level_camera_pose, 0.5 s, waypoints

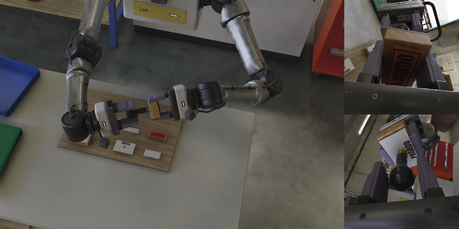R -63 1096 842, 97 -15 21, 21 91 -35, 42. L 1 1086 856, -97 15 -21, -24 -77 59, 45. Camera 1372, 4 79 61, 100 -5 0
R484774461597485521521591465042 L500771464403515479476423559045

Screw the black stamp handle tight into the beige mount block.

R484774461597485521525536410042 L500771464403515480489402484035
